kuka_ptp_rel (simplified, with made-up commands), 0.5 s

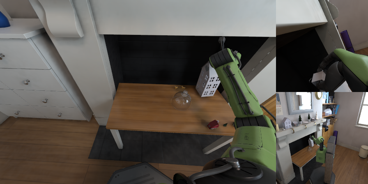R joints 31 61 97 -88 122, 541 -635 298, 79 -40 -47, -41 -91 7, 20, tips 12 27 124, 25 60 126, 7 63 125, -10 42 56. Torso joints 274. Base. Head -14 45. Camera 129 -21 562, 69 -17 -70, -25 -97 0

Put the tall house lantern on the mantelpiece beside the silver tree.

PTP_REL {A1 2.14, A2 -0.38, A3 -0.24, A4 -0.98, A5 -2.00}
GRIP(5.0)
SET_thumb({thumb_x 1.6, thumb_y 0.8, thumb_z -0.1})
